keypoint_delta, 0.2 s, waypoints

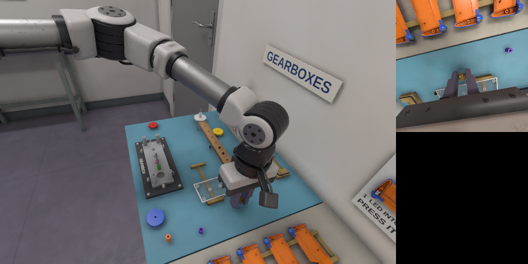R 119 420 269, 0 100 0, -93 0 -36, 18. Base. Camera 444, 3 63 78, 100 -5 0

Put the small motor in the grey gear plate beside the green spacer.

R498493501492500497508500503
